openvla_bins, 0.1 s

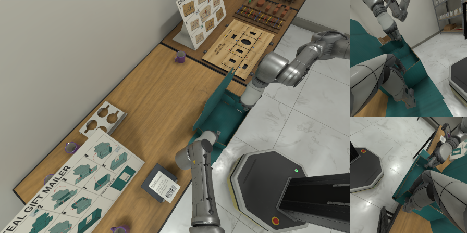R 351 -65 779, 27 9 96, -56 83 8, 0, tips 18 42 121, 20 56 123, 7 48 67, -11 46 60. L 180 131 791, 29 29 91, -57 82 -8, 29, tips 15 -19 122, 16 -82 123, 7 -47 80, -11 -43 71. Base. Camera 1548, -4 -41 -91

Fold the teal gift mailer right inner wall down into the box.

131 124 128 122 124 129 0 128 121 131 127 134 131 128 128 128 128 128 128 128 128 128 128 128 128 73 128 128 128 128 128 128 128 128 128 128 128 128 128 128 128
